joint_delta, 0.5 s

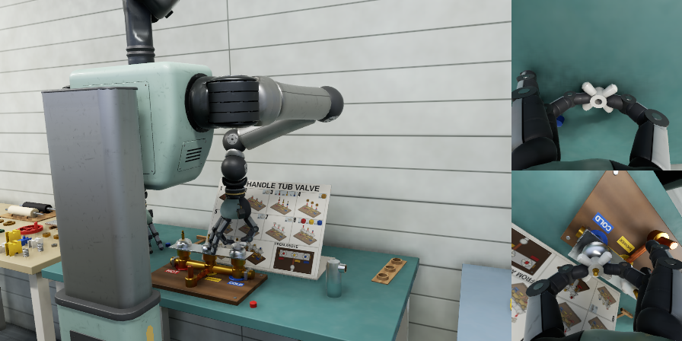R joints 90 21 -115 130 -70 -16 61, 312 -85 117, -2 0 -100, -71 71 1, 16, tips 0 -19 129, 23 78 145, 0 15 130, -23 78 145. L joints 81 63 -120 95 -50 -5 13, 440 407 7, -1 -4 -100, 30 95 -4, 16, tips 0 20 128, 23 -91 139, 0 -13 130, -23 -91 139. Torso joints 826. Base. Camera -732 -697 545, 88 45 -17, 45 -89 -4

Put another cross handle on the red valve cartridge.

R500500500501500500500485t500508497i500500500m500484490r500501500 L519516508522475499504485t500493497i500504502m500512494r500504503
